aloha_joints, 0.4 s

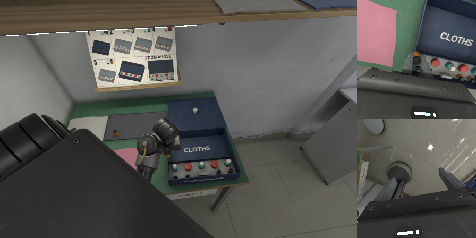R joints -35 127 17 112 -57 19 135, 437 -486 409, 0 0 -100, 0 -100 0, 110. L joints -1 -10 25 118 -37 -110 52, 381 321 136, 9 10 -99, 69 -72 -1, 19. Torso joints 938. Base. Head 38 50. Camera 111 47 829, 51 39 -77, 61 -79 0
[-0.011, -0.176, 0.442, 2.064, -0.643, -1.917, 0.901, 0.17, -0.616, 2.224, 0.304, 1.951, -0.994, 0.335, 2.353, 1.00, 0.938, 0.000, 0.000, 0.000, 0.662, 0.873]

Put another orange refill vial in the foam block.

[-0.062, -0.161, 0.133, 2.053, -0.678, -1.943, 1.239, 0.12, -0.617, 2.223, 0.304, 1.952, -0.993, 0.333, 2.354, 1.00, 0.939, 0.000, 0.000, 0.000, 0.662, 0.873]
